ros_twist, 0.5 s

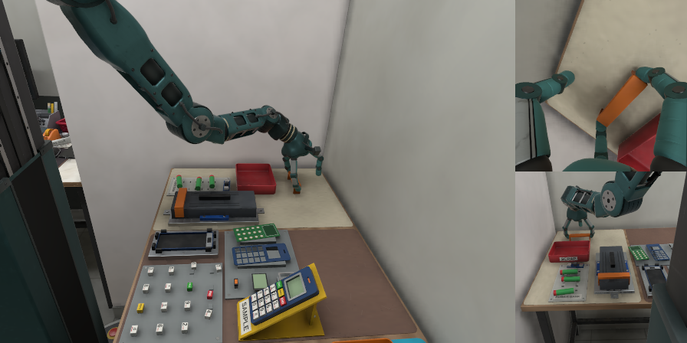R 595 261 27, 32 -2 -95, -95 4 -32, 101, tips 0 -51 153, 54 31 152, -54 31 152. Base. Camera 280 -575 496, 17 87 -46, 99 -16 5

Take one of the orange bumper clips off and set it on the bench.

twist: {linear: {x: 0.000, y: 0.000, z: 0.000}, angular: {x: 0.01, y: 0.00, z: 0.00}}
gripper: {position: 0.120}
thumb: {thumb_x: 0.000, thumb_y: 0.000, thumb_z: 0.000}
index: {index_x: 0.114, index_y: 0.065, index_z: 0.017}
middle: {middle_x: -0.116, middle_y: 0.065, middle_z: 0.017}
cmd_vel: {linear: {x: 0.000, y: 0.000}, angular: {z: 0.000}}
